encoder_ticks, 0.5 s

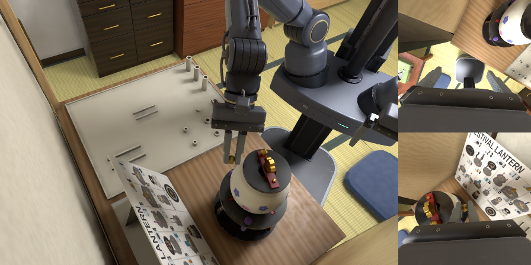R joints 30 41 55 86 -55 47 5, 619 -158 308, 50 29 -82, 51 -86 0, 15. L joints -27 20 -5 95 -17 74 28, 430 117 339, 0 0 -100, 0 -100 0, 110. Torso joints 523. Base. Camera 954 -69 861, -51 -28 -81, -55 83 7
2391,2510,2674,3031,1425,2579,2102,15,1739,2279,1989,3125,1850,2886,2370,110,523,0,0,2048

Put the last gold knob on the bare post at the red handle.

2271,2547,2688,3005,1435,2623,2074,0,1739,2279,1989,3125,1850,2885,2370,110,524,0,0,2048
